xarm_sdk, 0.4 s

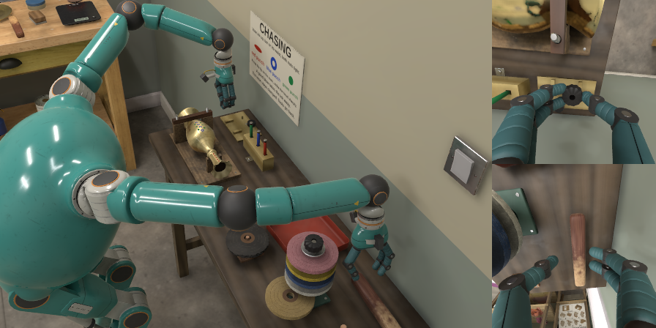R 610 -572 100, 0 -19 -98, 100 -7 1, 46, tips 0 -32 145, 12 31 146, -12 31 147. L 583 237 114, 1 0 -100, -3 100 0, 21, tips 0 19 145, 12 -19 146, -12 -20 146. Base. Camera 3 -1144 1092, 33 69 -64, 90 -43 1
right.set_servo_cartesian([609.9, -571.9, 99.5, 179.3, 10.8, 85.9])
right.set_gripper_position(311)
right.move_thumb(0.0, -32.4, 145.2)
right.move_index(11.5, 30.7, 146.5)
right.move_middle(-11.5, 30.8, 146.5)
left.set_servo_cartesian([583.5, 237.0, 114.0, -179.8, 0.4, -178.4])
left.set_gripper_position(143)
left.move_thumb(0.0, 18.9, 144.6)
left.move_index(11.5, -19.2, 146.0)
left.move_middle(-11.5, -19.6, 146.1)
base.move(0.0, 0.0, 0.0)

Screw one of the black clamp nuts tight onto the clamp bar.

right.set_servo_cartesian([610.0, -571.8, 99.4, 179.3, 10.9, 85.9])
right.set_gripper_position(313)
right.move_thumb(0.0, -32.9, 145.4)
right.move_index(11.5, 31.1, 146.5)
right.move_middle(-11.5, 31.2, 146.6)
left.set_servo_cartesian([534.6, 226.0, 152.2, -179.8, -0.2, -154.7])
left.set_gripper_position(44)
left.move_thumb(0.0, -10.0, 129.6)
left.move_index(11.5, 4.8, 136.0)
left.move_middle(-11.5, 5.3, 135.2)
